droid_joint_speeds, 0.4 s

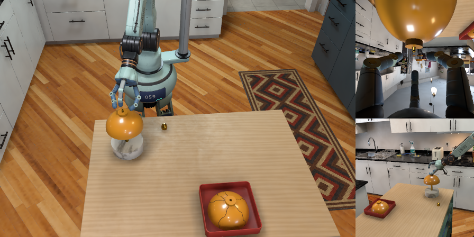R joints 21 -7 134 1 -9 -61, 463 -185 260, 76 -32 -57, 59 72 38, 53, tips 0 -37 146, 33 18 146, -24 14 145. Torso joints 278. Base. Camera 1434 -214 1115, -69 18 -70, 24 97 1

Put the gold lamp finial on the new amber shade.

[-0.15, -0.22, -0.13, 0.00, 0.74, -0.43, 0.60, 0.000, 0.000, 0.000, 0.000, 0.000, 0.000, -0.003, 0.002, 0.001, 0.000, 0.000, 0.000, 0.000]
